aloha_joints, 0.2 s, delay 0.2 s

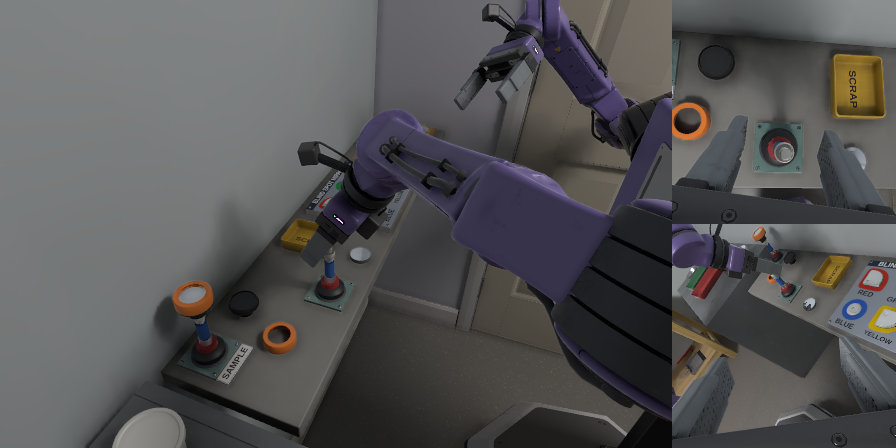R joints 148 119 71 135 -26 -92 -148, 354 -287 235, 47 73 -49, 61 -67 -43, 94. L joints 123 24 63 99 74 66 40, 575 29 107, 49 -14 -86, -29 -96 0, 63. Torso joints 585. Base. Camera 436 521 518, 19 -78 -59, -97 -23 -1
[2.154, 0.426, 1.103, 1.735, 1.291, 1.157, 0.704, 0.67, 2.583, 2.072, 1.234, 2.363, -0.458, -1.613, -2.588, 1.00, 0.585, 0.000, 0.000, 0.000]

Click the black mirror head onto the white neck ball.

[2.043, 0.425, 1.080, 1.479, 1.335, 1.096, 0.510, 0.67, 2.583, 2.073, 1.234, 2.364, -0.457, -1.613, -2.588, 1.00, 0.585, 0.000, 0.000, 0.000]
